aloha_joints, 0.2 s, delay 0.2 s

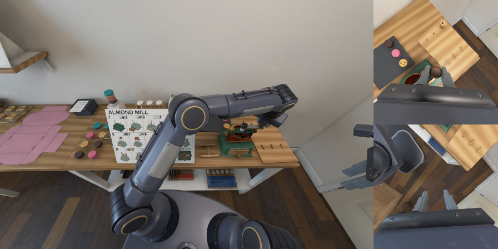R joints -1 -15 -18 98 -24 90 -78, 272 -411 281, 0 0 -100, 87 -50 0, 40. L joints -43 60 17 53 -40 64 33, 518 -244 204, 37 -21 -90, -50 -86 -1, 29. Torso joints 498. Base. Camera 47 17 658, 63 16 -76, 24 -97 0
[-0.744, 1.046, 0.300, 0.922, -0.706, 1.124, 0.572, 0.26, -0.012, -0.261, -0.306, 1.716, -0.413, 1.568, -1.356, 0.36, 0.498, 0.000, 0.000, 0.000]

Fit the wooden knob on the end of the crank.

[-0.734, 1.051, 0.295, 0.958, -0.712, 1.082, 0.579, 0.00, -0.011, -0.258, -0.307, 1.713, -0.412, 1.568, -1.358, 0.36, 0.498, 0.000, 0.000, 0.000]
